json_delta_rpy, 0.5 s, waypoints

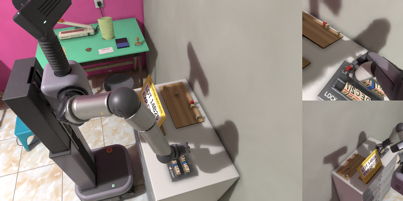R 475 -283 38, 0 38 -92, 100 2 1, 2, tips 14 29 103, 13 51 105, 5 37 53, -8 36 48. Base. Camera 264 -672 899, 14 63 -76, 97 -23 -2

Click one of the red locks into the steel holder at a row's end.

{"arm": {"position": {"x": -0.4, "y": -0.1, "z": -10.6}, "rotation": {"roll": 0.0, "pitch": 0.3, "yaw": 0.0}, "grip": 0.00, "thumb": {"thumb_x": 4.6, "thumb_y": 36.6, "thumb_z": -23.0}, "index": {"index_x": 9.0, "index_y": -38.2, "index_z": -27.0}, "middle": {"middle_x": 0.3, "middle_y": -0.1, "middle_z": -0.4}, "ring": {"ring_x": 0.0, "ring_y": 0.5, "ring_z": -0.7}}, "base": {"forward": -0.2, "left": 0.0, "turn_left": 0.0}}
